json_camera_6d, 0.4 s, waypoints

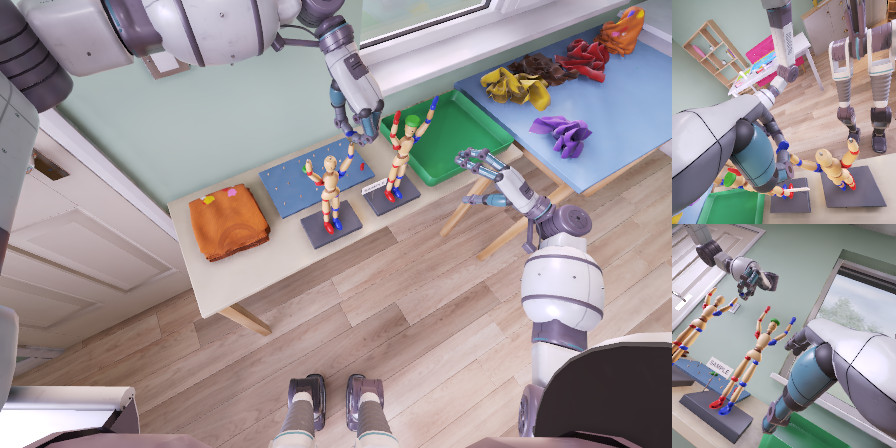R 357 -120 762, -66 -26 71, -38 -70 -60, 119, tips 21 -14 152, 30 130 154, 6 130 154. L 41 -184 593, 4 51 86, -69 -61 39, 0, tips 25 -41 133, 28 -67 135, 8 -55 80. Base. Camera 1508, 0 -47 -88
{"right": {"position": [0.357, -0.120, 0.762], "rotation": [-0.652, 0.664, -0.366, -0.376, -0.703, -0.604], "gripper": 0.119, "thumb": [0.021, -0.014, 0.152], "index": [0.030, 0.130, 0.154], "middle": [0.006, 0.130, 0.154]}, "left": {"position": [0.041, -0.184, 0.593], "rotation": [-0.724, 0.606, -0.331, -0.689, -0.609, 0.393], "gripper": 0.000, "thumb": [0.025, -0.041, 0.133], "index": [0.028, -0.067, 0.135], "middle": [0.008, -0.055, 0.080]}, "base": [0.000, 0.000, 0.000]}

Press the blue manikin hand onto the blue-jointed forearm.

{"right": {"position": [0.357, -0.120, 0.762], "rotation": [-0.652, 0.663, -0.366, -0.376, -0.703, -0.604], "gripper": 0.119, "thumb": [0.021, -0.014, 0.152], "index": [0.030, 0.130, 0.154], "middle": [0.006, 0.130, 0.155]}, "left": {"position": [0.043, -0.186, 0.594], "rotation": [-0.775, 0.562, -0.288, -0.632, -0.678, 0.375], "gripper": 0.000, "thumb": [0.026, -0.044, 0.132], "index": [0.029, -0.063, 0.134], "middle": [0.008, -0.056, 0.079]}, "base": [0.000, 0.000, -0.001]}
